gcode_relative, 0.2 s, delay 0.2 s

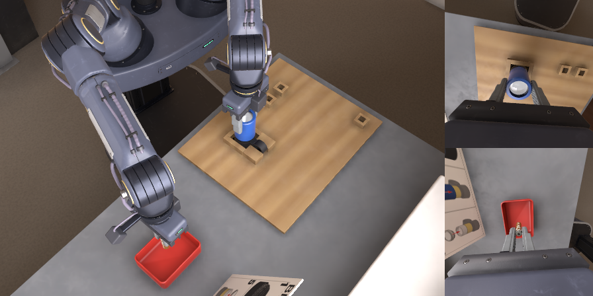R 617 -408 864, 0 0 -100, -99 -15 0, 13. L 499 -85 846, 1 0 -100, -21 98 0, 49. Base. Camera 1027 -575 1844, -42 34 -84, 64 77 -2

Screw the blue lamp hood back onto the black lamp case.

T1 G91 G1 X0.0 Y0.0 Z0.0 A0.0 B0.0 C0.0 S8.1
T2 G91 G1 X0.0 Y0.0 Z0.0 A0.0 B0.2 C-23.5 S39.2
